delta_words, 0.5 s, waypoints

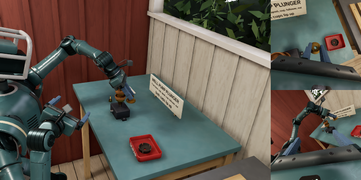R -202 475 761, 21 7 98, 90 38 -22, 110. L 6 558 1021, 59 80 -5, -9 0 -100, 27. Base. Camera 748, 2 46 89, 100 -5 0

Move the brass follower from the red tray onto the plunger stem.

R right 0 L left 45 up 38 away 103 ccw 8 close 10
